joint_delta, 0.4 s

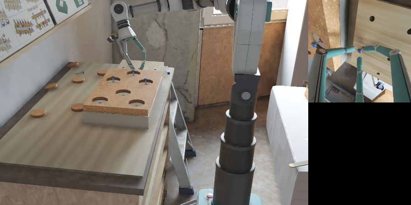R joints 75 59 -86 74 -70 94 -61, 478 -301 63, -35 35 -87, -32 -92 -24, 27, tips 0 -20 199, 16 10 199, -18 10 199. Torso joints 383. Base. Camera 169 1370 690, 12 -90 -43, -99 -14 1

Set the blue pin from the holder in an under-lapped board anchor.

R523528502588443467557501t500500500i500500500m500500500 B500500500
